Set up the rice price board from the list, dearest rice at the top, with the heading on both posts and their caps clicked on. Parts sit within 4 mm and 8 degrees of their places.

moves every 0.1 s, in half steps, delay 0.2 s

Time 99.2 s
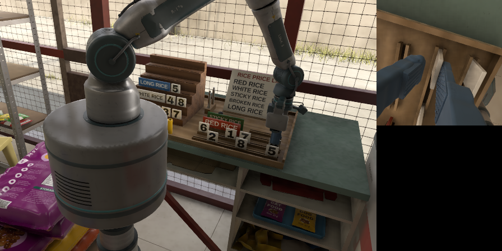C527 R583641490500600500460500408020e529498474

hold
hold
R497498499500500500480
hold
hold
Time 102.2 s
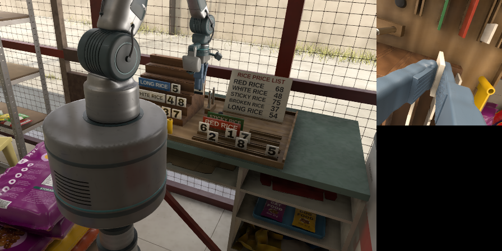C527 R509609551501600499461499408005e478470500

R458522534
R479528516
R493522505501500502500
R499510498
hold
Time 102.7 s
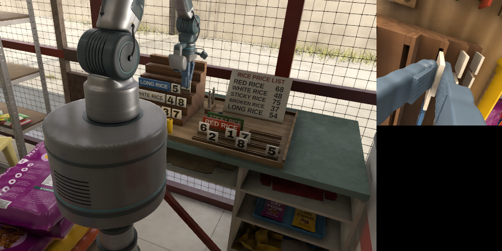C527 R499614559500600499461499408005e474473507

hold
R499498498
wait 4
R501498497
hold
hold
hold
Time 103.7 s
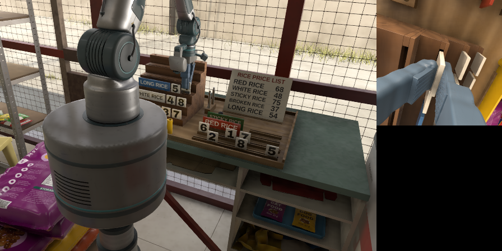C527 R500614559500600499461499408005e475474507

R498500496
hold
R498502496
R499506498
R499510498
R500510500
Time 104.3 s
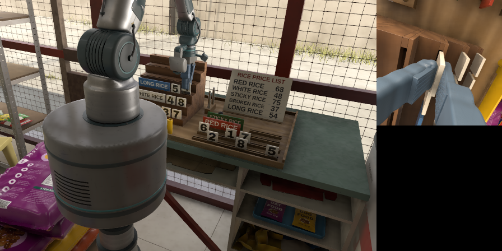C527 R500615559500600499461499408005e475474508

R499496498
hold
hold
hold
hold
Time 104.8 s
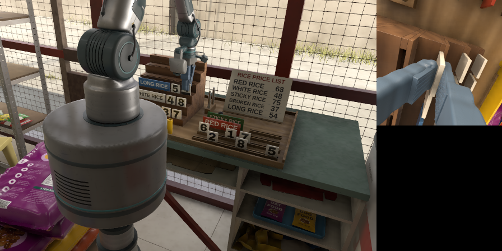C527 R500616559500600499461499408005e475474508

hold
R499492498
R499488498
R499488498
hold
R499498498
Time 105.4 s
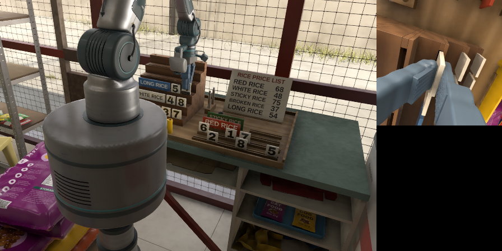C527 R500614559500600499461499408005e475474507

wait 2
R497498499
R496500500
R497504499
R499508498
R499510498
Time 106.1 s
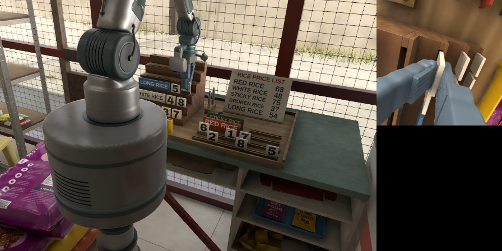C527 R499615559500600499461499408005e475474508

R499508498
R499508498
R499508498
R499510498
R499508498
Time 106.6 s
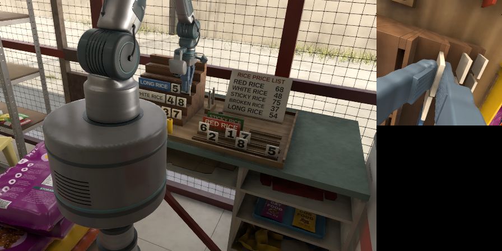C527 R499618559500600499461499408005e476475509

R499504498
hold
R499498498
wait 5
R499498498500500500510
R499498498500500500508
hold
hold
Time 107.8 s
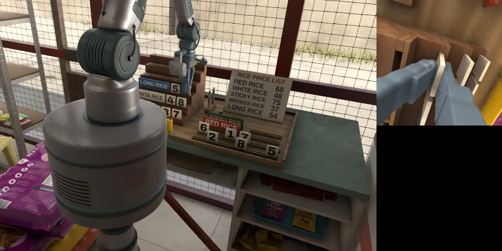C527 R499619559500600499461499408005e476476510

hold
hold
R499490498
R498478496
R500458491
R507440486
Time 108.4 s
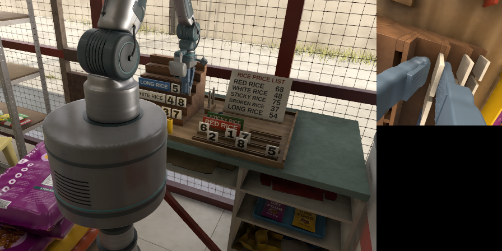C527 R500618559500600499461499408014e476475509

R528448470500500500506
R556484447
R575518431
R579534426
R578536425501500497500
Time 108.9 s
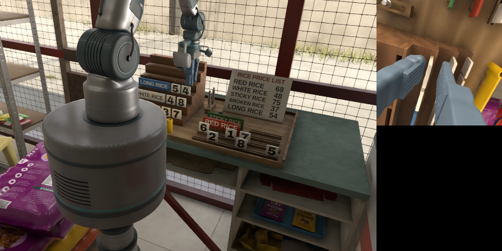C527 R507610551499600499461499408020e479471500

R577536425501500497500
R575540426
R573542431
R560544441
R544546457
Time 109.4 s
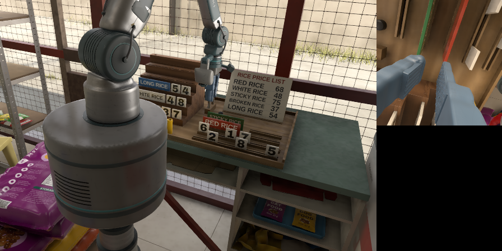C527 R528620532499600500461500408020e495475495

R526544474
R510534489
R500520496
R497506499
hold
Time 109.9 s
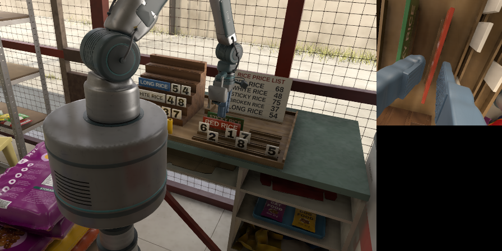C527 R537631525499600500461500408020e503482496

hold
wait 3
R496498500
hold
hold
hold
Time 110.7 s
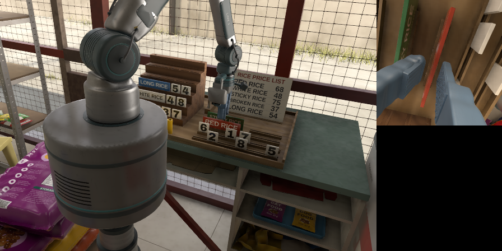C527 R537632525500600500461500408020e503482496

R498508501
R498520501
R501534502
R501540502
R498536501
R498524501
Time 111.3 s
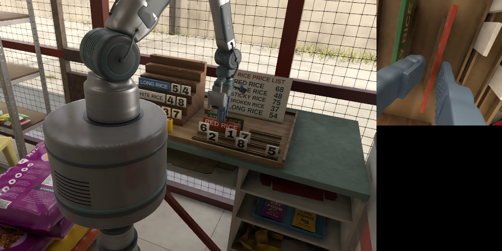C527 R537637525500600500461500408020e507487499

R498510501
hold
hold
R497496499502500499480
hold
